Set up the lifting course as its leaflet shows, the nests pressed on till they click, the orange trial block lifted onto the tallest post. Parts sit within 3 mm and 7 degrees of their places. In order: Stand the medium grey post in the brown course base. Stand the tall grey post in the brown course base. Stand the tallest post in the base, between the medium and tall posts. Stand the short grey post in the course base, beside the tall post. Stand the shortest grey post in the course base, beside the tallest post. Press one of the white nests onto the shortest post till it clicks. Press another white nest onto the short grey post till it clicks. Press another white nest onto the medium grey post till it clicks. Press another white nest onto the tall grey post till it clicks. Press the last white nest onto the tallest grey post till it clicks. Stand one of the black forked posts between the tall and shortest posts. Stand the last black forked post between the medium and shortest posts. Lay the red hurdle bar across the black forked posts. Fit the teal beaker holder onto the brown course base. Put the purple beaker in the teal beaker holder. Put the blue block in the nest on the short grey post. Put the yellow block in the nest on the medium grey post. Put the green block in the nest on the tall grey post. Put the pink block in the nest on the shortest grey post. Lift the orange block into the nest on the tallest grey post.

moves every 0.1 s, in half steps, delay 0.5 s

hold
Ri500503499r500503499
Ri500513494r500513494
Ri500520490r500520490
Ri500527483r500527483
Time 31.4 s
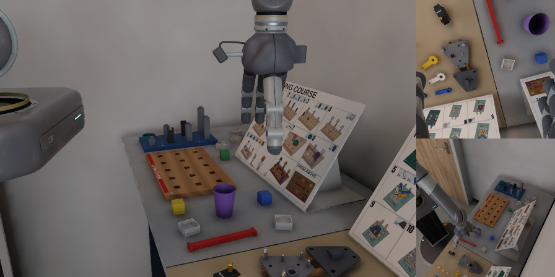C519 R525552425500600500499500600152t500408676i530590678m500590678r470590678e450420409

Ri500521485r500521485
Ri500514489r500514489
Ri500507494r500507494
hold
Rt500501500m500499500
R497500500t500509500m500491500
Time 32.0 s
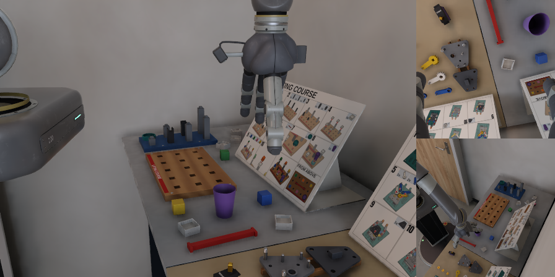C519 R525551425500600500499500600152t500407676i530615665m500590678r470615665e450420409

R493502499t500512500m500488500
R487502499t500511499m500489499
R484502499t500509499m500490499
R482502499t500507500m500489500
R477504498500498500500t500507500m500488500
R476504500t500507500m500488500
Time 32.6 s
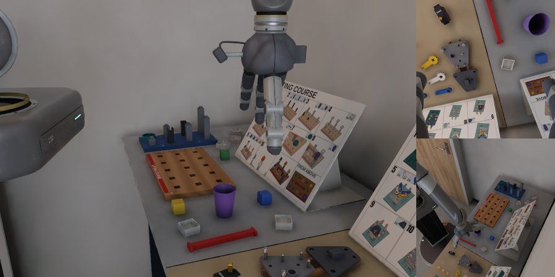C519 R525552425500600500499500600152t500410676i530625657m500587679r470625657e450420409

R473504500t500507500m500488500
R470506497500498500500t500508500m500488500
R467508497t500508499m500488500
R466506499500498500500t500509500m500488500
R467506500t500509500m500488500
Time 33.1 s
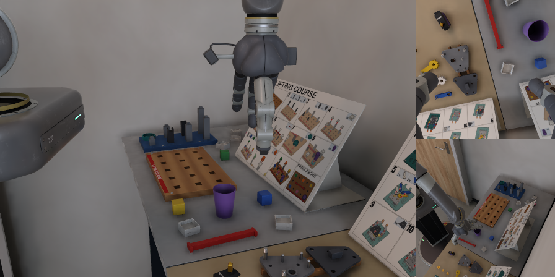C519 R520552425500600500498500600119t500425676i530625657m500568678r470625657e447418408

R467508500499498501500t500510500m500488500
R467508497t500510500m500488500
R467510497500498500500t500510500m500488500
R466510499501496501500t500510500m500495500
R467510500t500511500m500495500
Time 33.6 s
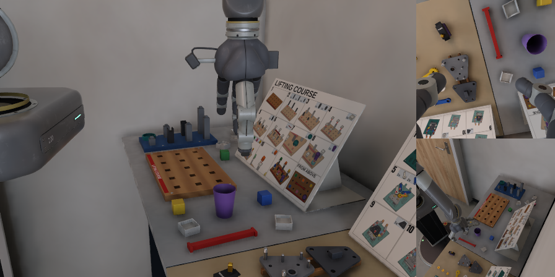C519 R512554424501600500496500600090t500436676i530625657m500549678r470625657e442416407

R469510499500498500500t500512500m500496500
R470512497t500512500
R472510498t500512500
R476510500500498500500t500504499i500499501m500494499r500499501
R480512501t500512497i500495505m500480494r500495505
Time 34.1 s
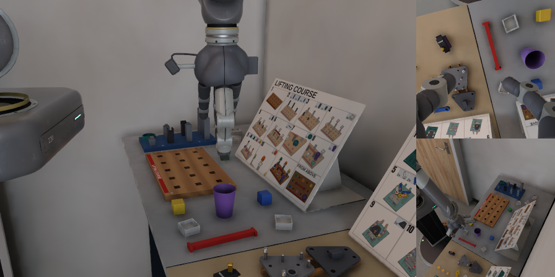C519 R503557424500600500494500600060t500449676i530625657m500532678r470625657e438415405

R484514499t500503499i500501500m500498499r500501500
R489514498t500511498i500497503m500492497r500497503
R493512499t500500501i500502498m500512503r500502498
R494510500
hold
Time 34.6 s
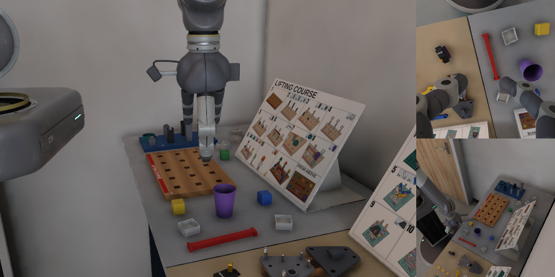C519 R495560424500600500492500600040t500465676i530624657m500528678r470624657e435414404

Ri500503497r500503497
R499500499
hold
R500500500i500504496r500504496
B500500502
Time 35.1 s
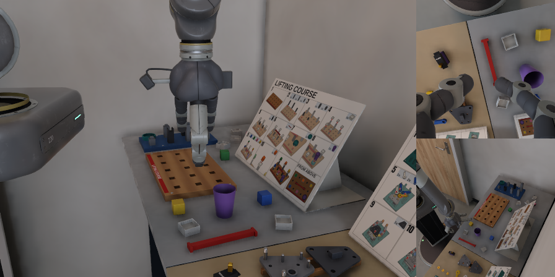C519 R492563423500600500492500600031t500471675i530622659m500525677r470622659e436414405

B500500507
B500500514
B500500521
B500500528
R499500501500498500500 B500500535
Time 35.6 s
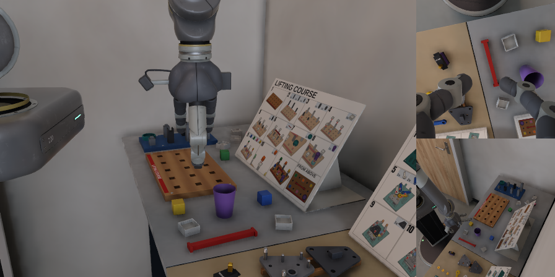C519 R492563423500600500492500600035t500470676i530622659m500529678r470622659e436414405

B500500541
B500500547
B500500553
B500500558
B500500562
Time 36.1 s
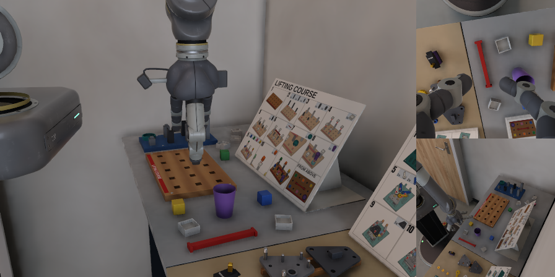C519 R489563429500600500486500599035t500470676i530622659m500529678r470622659e435414407

B500500567
B500500571
B500500574
B500500577
B500500580
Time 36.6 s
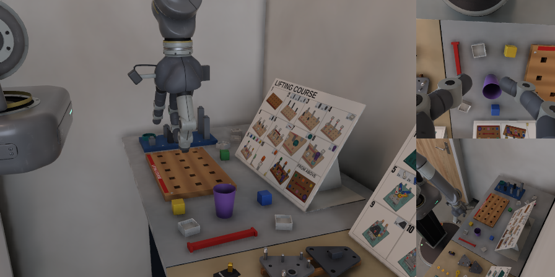C519 R481563446500600500467500594035t500470676i530622659m500529678r470622659e432414414

B500500582
R498500500 B500500582
B500500583
R500500500 B500500583
B500500583
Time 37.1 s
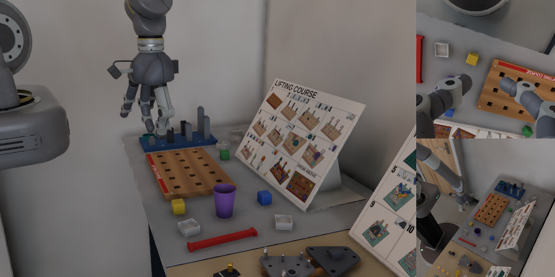C519 R463563467500600500442500582035t500470676i530622659m500529678r470622659e424414423

B500500582
B500500580
B500500577
B500500574
B500500571
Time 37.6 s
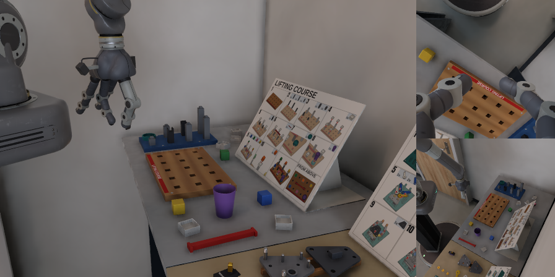C519 R436563484500600500420500560035t500470676i530622659m500529678r470622659e413414431

B500500568
B500500563
B500500557
B500500552
B500500546
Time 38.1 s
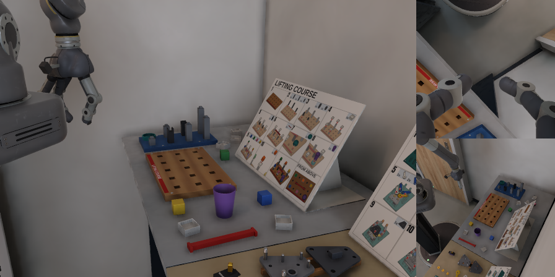C519 R407563492500600500406500533035t500470676i530622659m500529678r470622659e401414434

B500500540
R502500501 B500500534
B500500528
B500500521
B500500514
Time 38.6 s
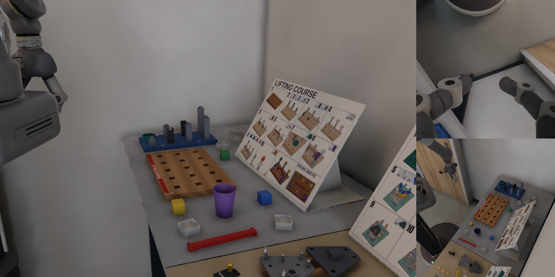C519 R384563492500600500401500510035t500470676i530622659m500529678r470622659e392414434

R503498500 B500500507
B503500502
B512500500
B523500499
B534500499
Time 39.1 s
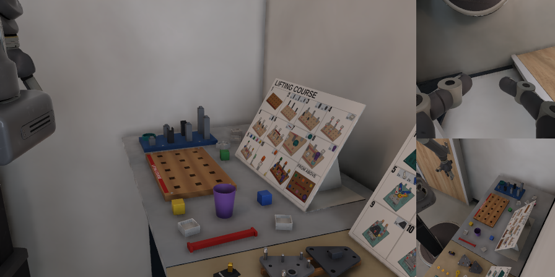C519 R372563490500600500400500498035t500470676i530622659m500529678r470622659e387414433

B544500499
B552500500
R500502503 B558500500
B563500500
B565500500
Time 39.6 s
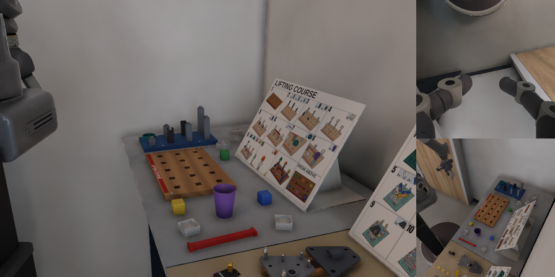C519 R371563494500600500400500497035t500470676i530622659m500529678r470622659e386414438

B565500500
B562500500
B558500500
B551500500
B543500500
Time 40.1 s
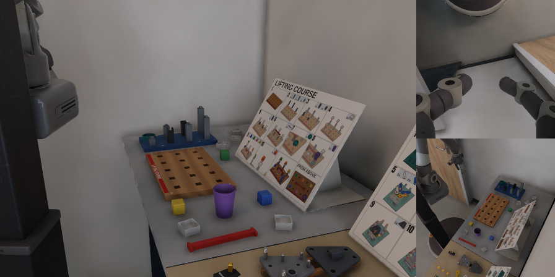C519 R372563524500600500400500497035t500470676i530622659m500529678r470622659e388414467

B533500500
B523500500
B511500500
B503500497
B499500491
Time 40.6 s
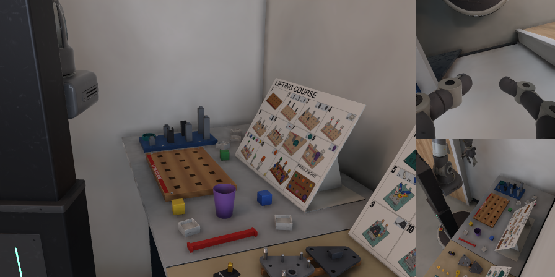C519 R374563557500600500400500497035t500470676i530622659m500529678r470622659e389414500

B499500482
B500500474
R502500501500502500500 B500500466
B500500458
B500500451
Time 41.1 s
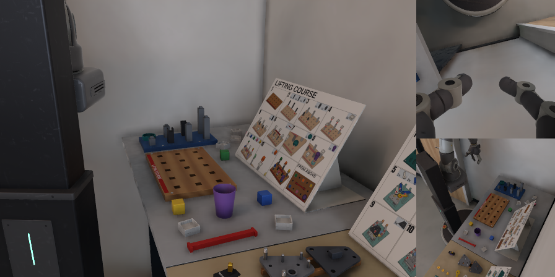C519 R374563567500600500400500497035t500470676i530622659m500529678r470622659e389414511

B500500444
R502500501 B500500438
B500500433
B500500429
B500500426
